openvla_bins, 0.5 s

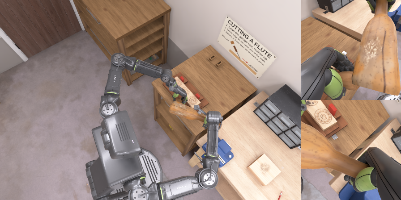R 327 154 1305, -20 66 73, 59 -51 63, 0, tips 13 50 118, 20 38 120, 5 34 117, -11 44 118, -31 52 110. L 183 28 1404, -9 82 56, -99 -4 -10, 21, tips -18 -26 116, 20 -58 123, 5 -67 125, -11 -75 122, -26 -74 109. Base. Camera 2278, -2 -42 -91

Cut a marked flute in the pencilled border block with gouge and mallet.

102 163 71 128 85 94 0 128 128 128 128 128 128 128 128 128 128 128 128 128 128 128 127 130 125 129 128 128 39 135 126 128 128 130 127 128 128 128 127 127 128 127 127 128 128 128 128
